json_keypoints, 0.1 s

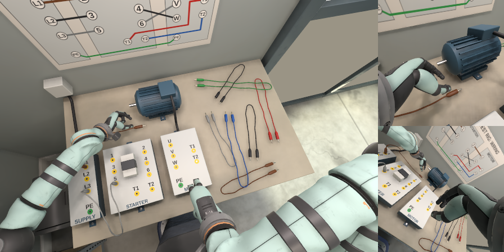R 305 -28 297, 0 1 -100, 100 0 0, 19, tips 13 24 104, 18 55 105, 3 55 105. L 639 133 76, -1 -59 -80, -100 2 -1, 10, tips 13 -24 105, 13 -56 105, 6 -36 62. Base. Camera 336 12 781, 31 -14 -94, -26 -96 6
{"right": {"points": [304.7, -29.1, 416.5, 285.5, -28.2, 296.5, 324.5, -28.4, 296.6], "thumb": [12.9, 23.5, 104.3], "index": [17.7, 54.9, 105.3], "middle": [3.5, 55.4, 105.3]}, "left": {"points": [640.1, 204.1, 172.7, 624.6, 132.9, 76.2, 654.3, 132.5, 76.3], "thumb": [13.3, -23.6, 105.0], "index": [13.1, -55.5, 105.2], "middle": [5.6, -36.1, 61.8]}, "base": [0.0, 0.0, 0.000]}

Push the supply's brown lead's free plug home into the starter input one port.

{"right": {"points": [304.8, -29.3, 416.4, 285.2, -28.5, 296.3, 325.0, -28.7, 296.4], "thumb": [12.7, 22.8, 104.7], "index": [17.7, 55.2, 105.7], "middle": [3.5, 55.6, 105.4]}, "left": {"points": [640.4, 204.6, 146.9, 625.0, 133.5, 50.3, 655.0, 133.1, 50.5], "thumb": [13.4, -23.6, 105.0], "index": [13.0, -56.0, 105.4], "middle": [5.6, -36.2, 61.9]}, "base": [-0.1, 0.0, 0.000]}
